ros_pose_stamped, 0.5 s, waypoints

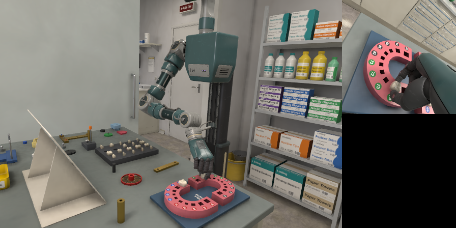R 267 239 55, 0 0 -100, 26 96 0, 7, tips 15 33 124, 16 64 125, 7 45 63, -10 43 56, -22 42 51. Base. Camera 868 760 459, -62 -76 -21, -78 62 4
pose: {position: {x: 0.2665, y: 0.2392, z: 0.0551}, orientation: {x: 0.133, y: 0.991, z: 0.002, w: 0.001}}
gripper: {position: 0.0068}
thumb: {thumb_x: 0.0153, thumb_y: 0.0326, thumb_z: 0.1236}
index: {index_x: 0.0160, index_y: 0.0640, index_z: 0.1247}
middle: {middle_x: 0.0066, middle_y: 0.0449, middle_z: 0.0627}
ring: {ring_x: -0.0104, ring_y: 0.0431, ring_z: 0.0557}
little: {little_x: -0.0218, little_y: 0.0417, little_z: 0.0511}
base: {forward: 0.0000, left: 0.0000, turn_left: 0.000}

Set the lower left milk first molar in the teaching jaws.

pose: {position: {x: 0.2662, y: 0.2391, z: 0.0567}, orientation: {x: 0.133, y: 0.991, z: -0.002, w: 0.001}}
gripper: {position: 0.0104}
thumb: {thumb_x: 0.0153, thumb_y: 0.0307, thumb_z: 0.1237}
index: {index_x: 0.0158, index_y: 0.0656, index_z: 0.1247}
middle: {middle_x: 0.0067, middle_y: 0.0450, middle_z: 0.0626}
ring: {ring_x: -0.0102, ring_y: 0.0426, ring_z: 0.0559}
little: {little_x: -0.0211, little_y: 0.0409, little_z: 0.0517}
base: {forward: -0.0001, left: 0.0000, turn_left: 0.000}
